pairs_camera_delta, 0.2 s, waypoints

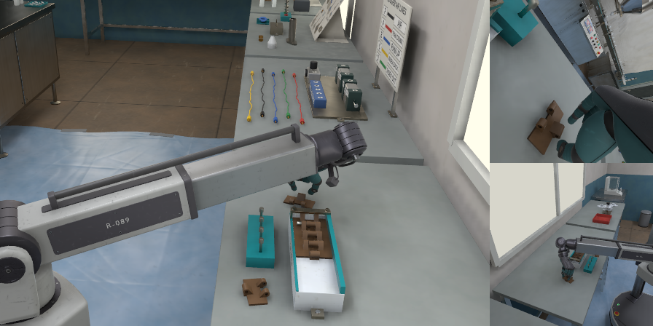R 150 67 1393, 11 64 76, -93 -20 30, 13, tips 15 25 122, 15 70 123, 7 36 87, -9 32 78, -18 32 70. Base. Camera 1583, 4 -90 -44

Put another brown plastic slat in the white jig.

position x=+0 y=+10 z=+4 rotation rx=+0.0 ry=+0.3 rz=+0.2 grip=-1 thumb thumb_x=+0 thumb_y=+1 thumb_z=+0 index index_x=+0 index_y=+1 index_z=+0 middle middle_x=+0 middle_y=+0 middle_z=-1 ring ring_x=+0 ring_y=+0 ring_z=+0 little little_x=+1 little_y=+1 little_z=+0 | base forward=+0 left=+0 turn_left=+0.0
